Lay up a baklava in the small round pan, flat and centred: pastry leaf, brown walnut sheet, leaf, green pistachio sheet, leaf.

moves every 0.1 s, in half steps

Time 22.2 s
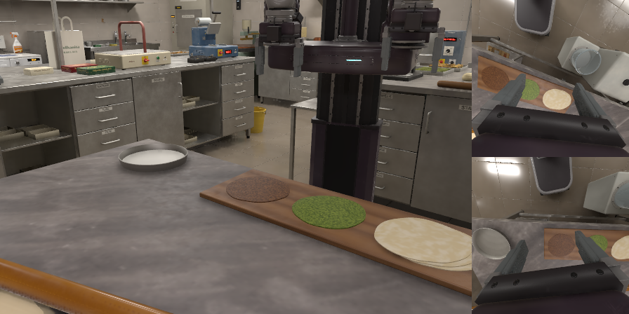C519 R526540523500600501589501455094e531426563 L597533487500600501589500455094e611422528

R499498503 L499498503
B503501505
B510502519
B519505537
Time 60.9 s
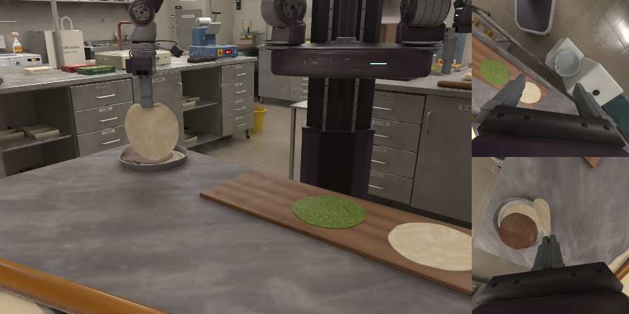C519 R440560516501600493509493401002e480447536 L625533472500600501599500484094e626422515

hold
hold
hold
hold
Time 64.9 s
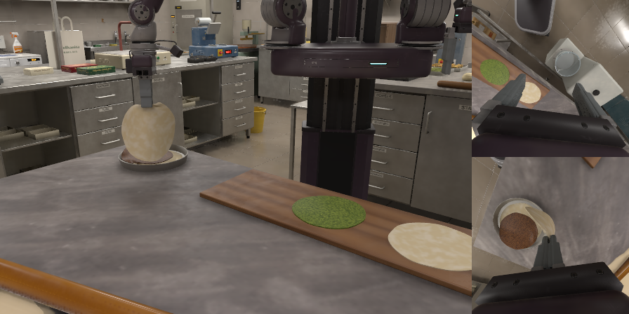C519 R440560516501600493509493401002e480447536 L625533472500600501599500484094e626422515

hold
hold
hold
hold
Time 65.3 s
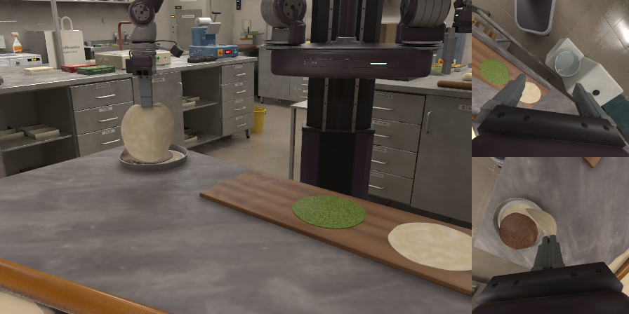C519 R440560516501600493509493401002e480447536 L625533472500600501599500484094e626422515

hold
hold
hold
hold
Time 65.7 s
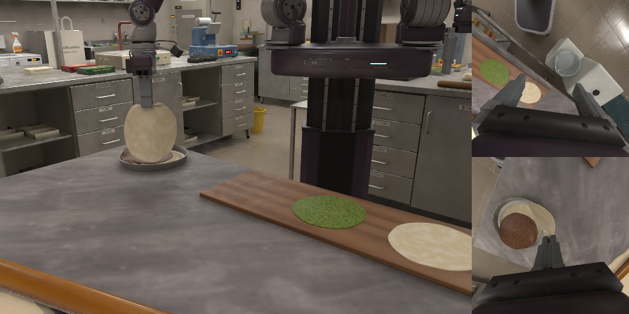C519 R440560516501600493509493401002e480447536 L625533472500600501599500484094e626422515

hold
hold
hold
hold
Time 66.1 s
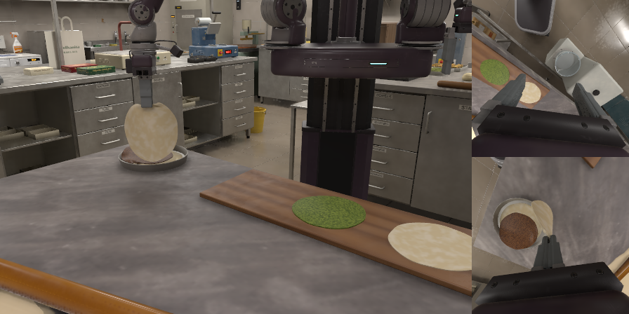C519 R440560516501600493509493401002e480447536 L625533472500600501599500484094e626422515

hold
hold
hold
hold
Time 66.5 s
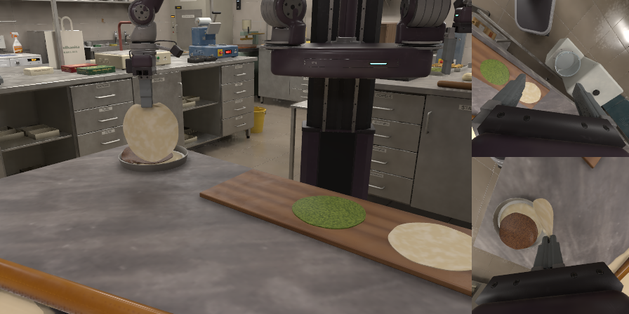C519 R440560516501600493509493401002e480447536 L625533472500600501599500484094e626422515

hold
hold
hold
hold
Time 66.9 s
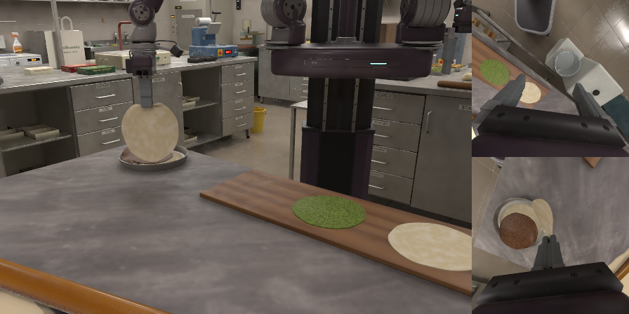C519 R440560516501600493509493401002e480447536 L625533472500600501599500484094e626422515

hold
hold
hold
hold
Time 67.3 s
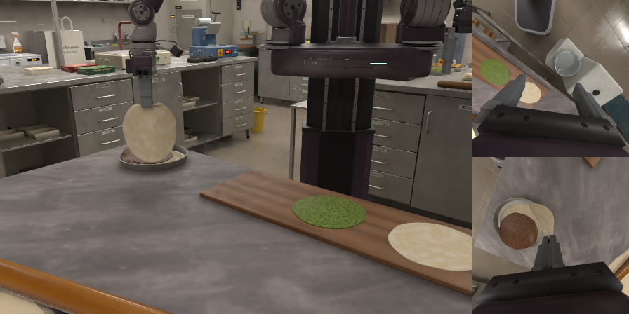C519 R440560516501600493509493401002e480447536 L625533472500600501599500484094e626422515

hold
hold
hold
hold
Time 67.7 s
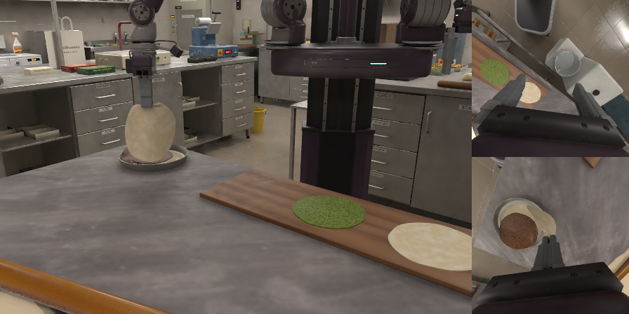C519 R440560516501600493509493401002e480447536 L625533472500600501599500484094e626422515

hold
hold
hold
hold
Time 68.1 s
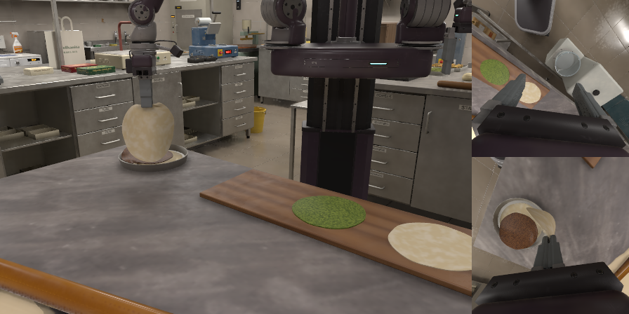C519 R440560516501600493509493401002e480447536 L625533472500600501599500484094e626422515

hold
hold
hold
hold
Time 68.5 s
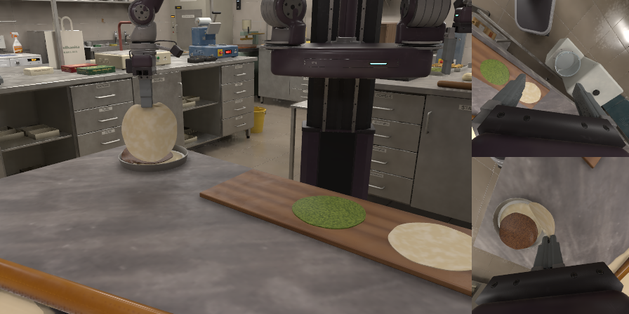C519 R440560516501600493509493401002e480447536 L625533472500600501599500484094e626422515

hold
hold
R503498479
R507500455
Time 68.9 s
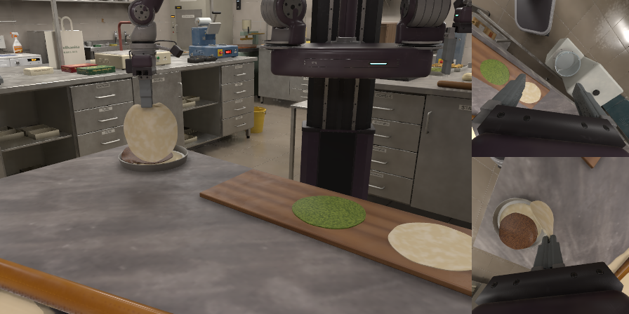C519 R440560514501600493509493401002e480447535 L625533472500600501599500484094e626422515

R509500430
R511500411
R513500402
R512500400
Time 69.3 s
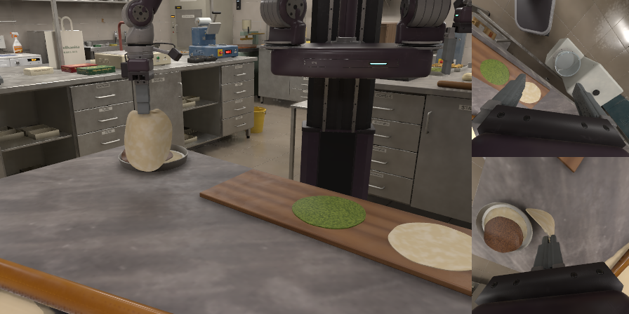C519 R442561497501600494509494401002e481451525 L625533472500600501599500484094e626422515

R512500400
R512500400
R510500401
R513500402
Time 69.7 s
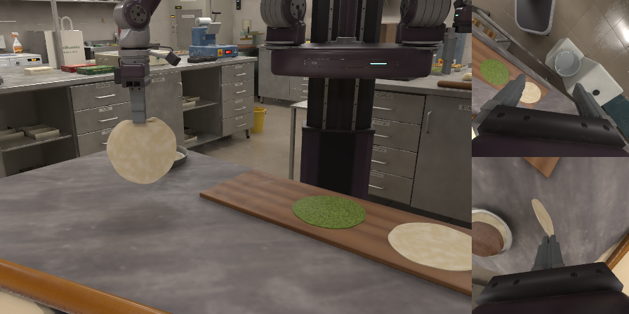C519 R444561476501600494509494401002e483457513 L625533472500600501599500484094e626422515

R513500410
R511498419
R508498440
R505498464
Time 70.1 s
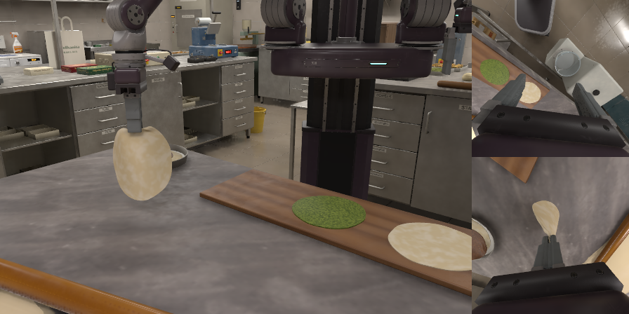C519 R446562459500600494509494401002e485464505 L625533472500600501599500484094e626422515

R504498483
R502496491
hold
hold
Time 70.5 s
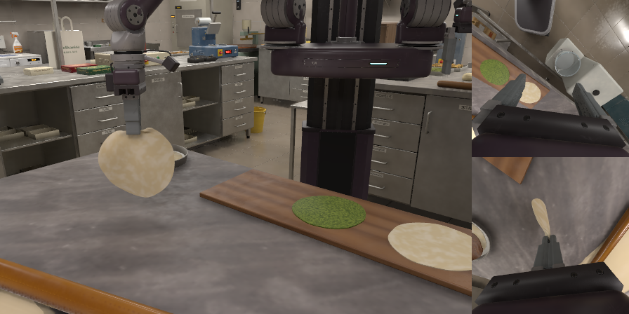C519 R446562456500600493509493401002e485466503 L625533472500600501599500484094e626422515

hold
R499528513
R498556525
R497562538498500500500
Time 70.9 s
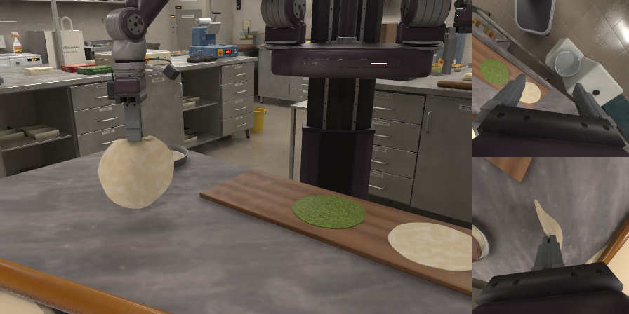C519 R446568458501600494509494401002e483469503 L625533472500600501599500484094e626422515

R497552546
R497550561
R497550569
R494550576500502500500
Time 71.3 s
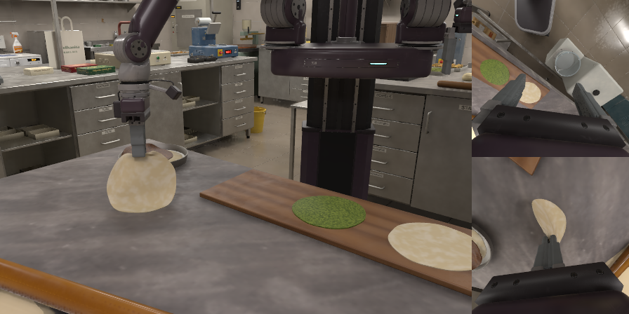C519 R445578468501600493509493401002e480471507 L625533472500600501599500484094e626422515

R494552576
R495552571
R496550565
R496548559
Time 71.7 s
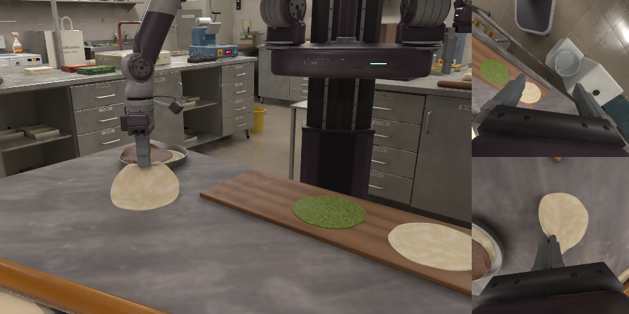C519 R443591485501600492509492401002e475476513 L625533472500600501599500484094e626422515

R497548552
R497544546
R500540539
R499530529
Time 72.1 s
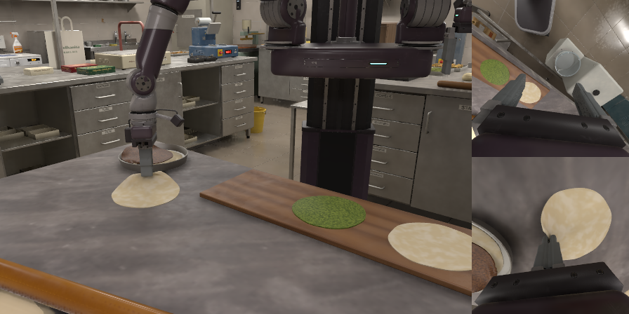C519 R442601494501600492508492401002e471482517 L625533472500600501599500484094e626422515

R501522520
R501512512
hold
R503500503
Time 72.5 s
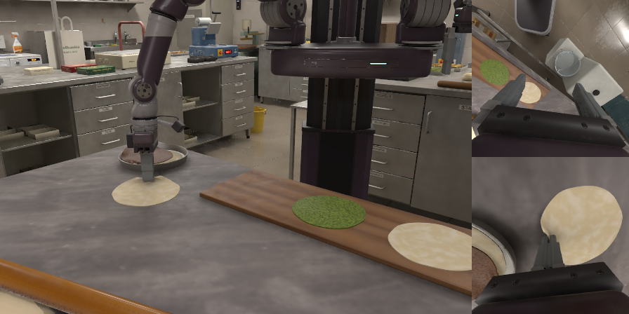C519 R442604497501600492508492401002e470485518 L625533472500600501599500484094e626422515

R502498501
hold
hold
R502498501500500500513
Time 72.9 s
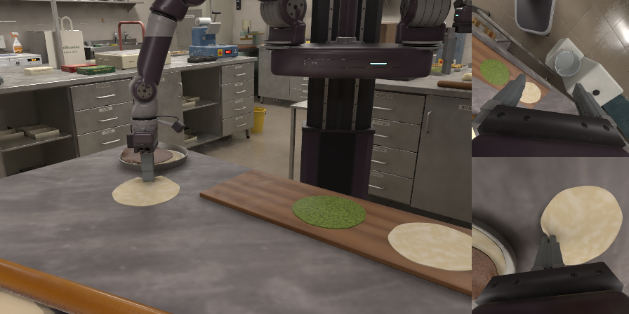C519 R442604497501600493508492401002e470485518 L625533472500600501599500484094e626422515

hold
hold
hold
R500496502
R501480504
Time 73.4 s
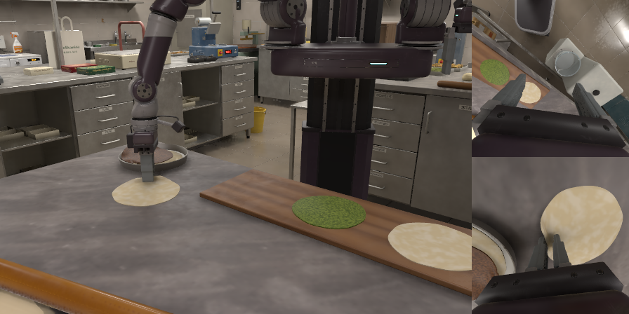C519 R442604497501600493508493401015e470485518 L625533472500600501599500484094e626422515

R500460506500500500512
R491442523502508500500
R481432546504516501500
R468444570504522501500
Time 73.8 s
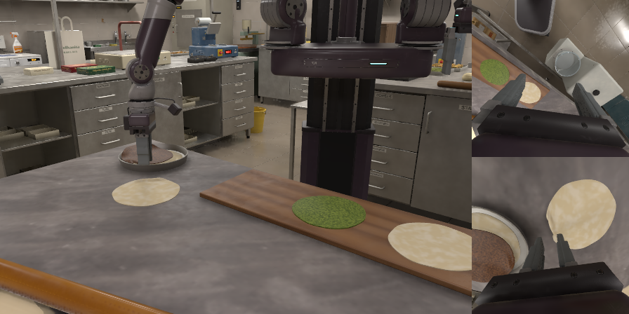C519 R439592503500600494501494400027e470475522 L625533472500600501599500484094e626422515

R460466588506524499500
R456492596506524499500
R456512596506524499500
R463530581506522499500
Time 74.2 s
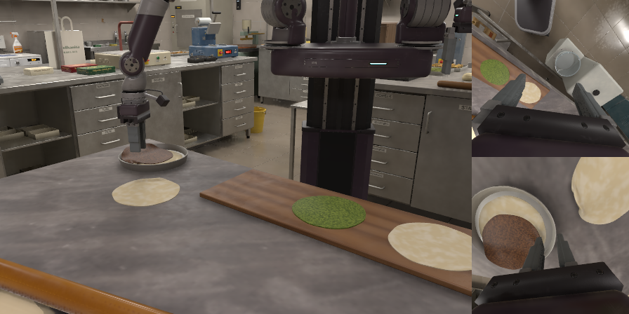C519 R430592522500600497484497401027e465474533 L625533472500600501599500484094e626422515

R472542563506520500500
R483542539504514501500
R493530522502510501500
R499516511
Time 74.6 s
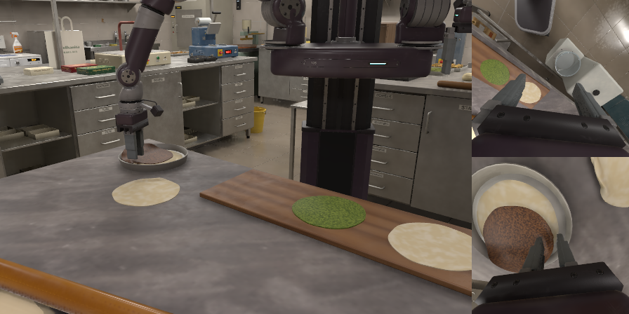C519 R427599529501600499475500403027e461481538 L625533472500600501599500484094e626422515

R500508506
hold
hold
hold
hold
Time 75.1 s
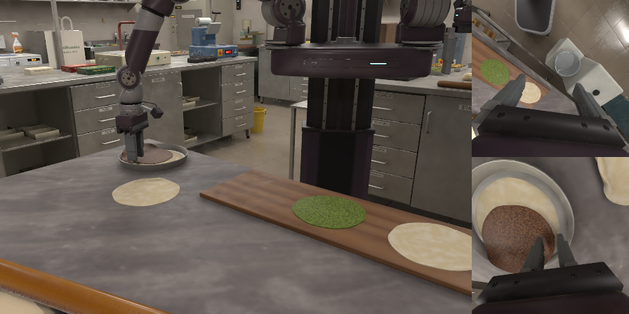C519 R426600529500600500474500403027e461483538 L625533472500600501599500484094e626422515

R502504500
R500514500
R499518502
R499518502
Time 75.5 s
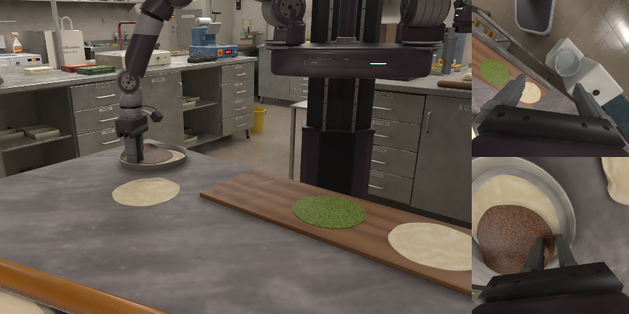C519 R426604529500600500474500403027e460485538 L625533472500600501599500484094e626422515

R500512502
R502506501500502502500
hold
R502504501500500500500
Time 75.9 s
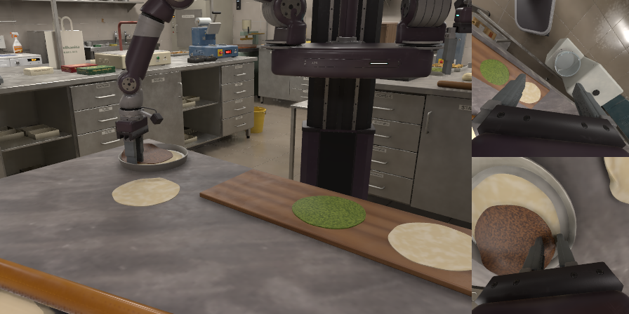C519 R426604529500600500474500404027e460486538 L625533472500600501599500484094e626422515

R502502501
hold
hold
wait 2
R503502505500500500487
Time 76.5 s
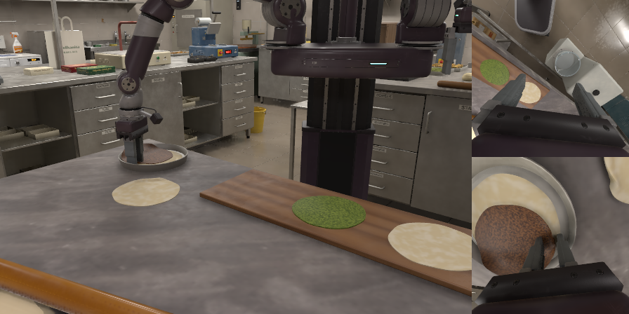C519 R426604529500600500474500403027e460486538 L625533472500600501599500484094e626422515

R504502509500500500472
R504502509
R506502509
hold
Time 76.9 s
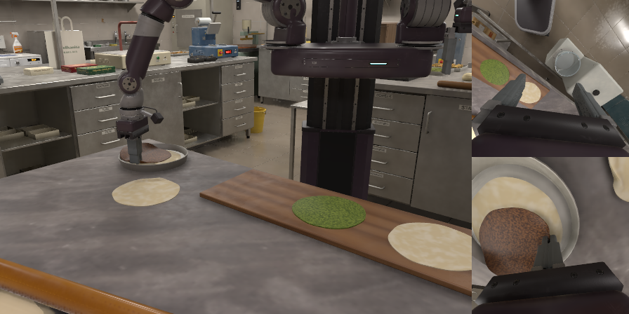C519 R426604531500600500474500403003e460486539 L625533472500600501599500484094e626422515

hold
hold
R506488509
R508474515
